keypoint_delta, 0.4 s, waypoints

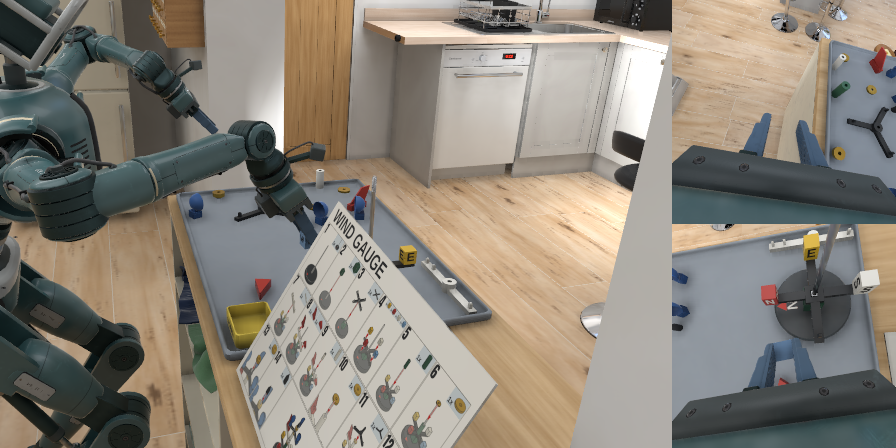R -28 498 1057, 44 87 23, 45 1 -90, 23. L -297 483 1631, 64 74 21, 31 0 -95, 36. Base. Camera 1450, 2 41 91, 100 -4 0

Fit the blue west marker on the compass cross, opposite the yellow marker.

R532502463518501467494500506 L500500500
